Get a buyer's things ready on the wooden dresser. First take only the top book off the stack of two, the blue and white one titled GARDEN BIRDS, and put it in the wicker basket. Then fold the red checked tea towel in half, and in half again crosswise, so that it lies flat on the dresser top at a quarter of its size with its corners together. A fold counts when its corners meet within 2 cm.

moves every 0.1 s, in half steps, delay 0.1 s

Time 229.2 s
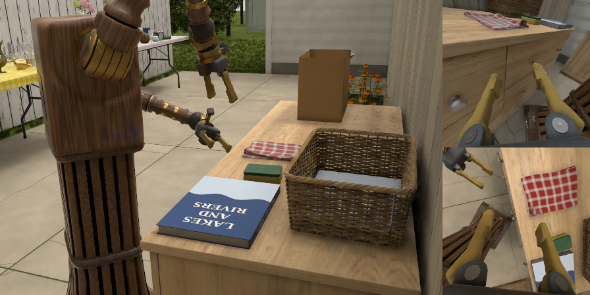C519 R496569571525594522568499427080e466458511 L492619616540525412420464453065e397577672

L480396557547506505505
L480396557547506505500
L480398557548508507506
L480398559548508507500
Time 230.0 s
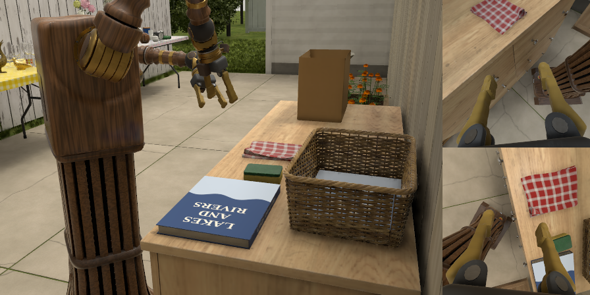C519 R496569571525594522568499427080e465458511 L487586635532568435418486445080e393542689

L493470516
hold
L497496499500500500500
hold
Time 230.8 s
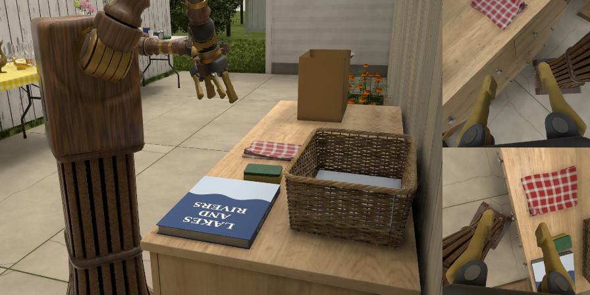C519 R496569571525594522568499427080e465458511 L487583638531573439417488445080e393539690

hold
hold
hold
hold
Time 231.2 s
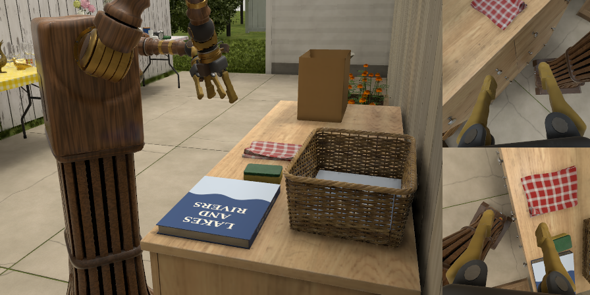C519 R496569571525594522568499427080e465458511 L487583637531573439417488445080e393539689

done
